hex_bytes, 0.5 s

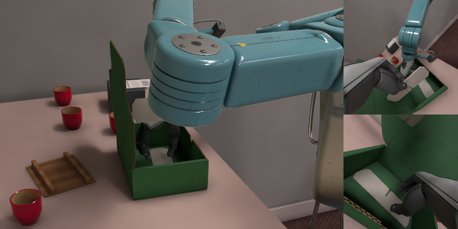R -31 494 922, -2 100 1, -97 -2 -22, 39, tips 15 19 124, 21 74 126, 4 73 125. L -12 318 836, -1 99 -15, 27 -14 -95, 0, tips 15 -40 124, 20 -51 125, 5 -52 125. Base. Camera 525, 0 39 92, 100 0 0

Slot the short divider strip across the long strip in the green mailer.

86983A7C38398178D14477FB7978018008627F98008707FC7A98DF3B985C7F67F5FFF8008008007FB8098078028047FD800800800
